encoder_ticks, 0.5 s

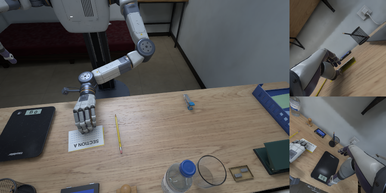R joints 89 38 -66 99 -119 93 -126, 613 -155 1054, 0 0 -100, 100 0 0, 96, tips 15 -12 123, 21 106 124, 4 106 125, -13 107 122, -28 104 102. L joints 55 17 -83 83 -31 -68 90, 700 21 823, 74 10 -66, -67 7 -74, 13, tips 15 -33 124, 21 -61 125, 4 -61 125, -12 -62 121, -27 -64 109. Torso joints 619. Camera 994 192 1328, -64 13 -75, 16 99 3
3063,2477,1292,3170,694,3101,615,96,15,-12,123,21,106,124,4,106,125,-13,107,122,-28,104,102,2671,2243,1104,2993,1696,1277,3071,13,15,-33,124,21,-61,125,4,-61,125,-12,-62,121,-27,-64,109,619

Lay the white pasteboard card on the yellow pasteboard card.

3063,2477,1292,3169,695,3101,614,96,15,-12,123,21,106,124,4,106,125,-13,107,122,-28,104,102,2735,2243,1172,3012,2065,1258,2866,14,15,-32,124,21,-62,125,4,-61,125,-12,-62,121,-27,-64,109,619
